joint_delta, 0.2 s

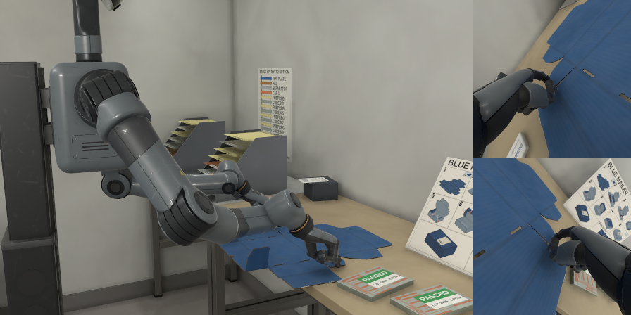R joints 21 37 -50 91 5 -52 50, 597 -171 811, 7 -11 -99, 99 15 5, 0, tips 35 77 94, 29 108 121, 6 41 65, -13 37 59. L joints 5 13 -16 91 -3 -55 15, 585 242 812, 6 13 -99, -100 9 -5, 0, tips 35 -77 94, 29 -107 121, 6 -41 65, -13 -37 59. Torso joints 737. Base. Camera -3 -1288 1344, 31 93 -18, 95 -32 -2

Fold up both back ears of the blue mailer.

R508528507527580532476500t500500500i500500500m500500500r500500501 L505515515527594486462500t500500500i500498499m500500500r500500501 B500500500
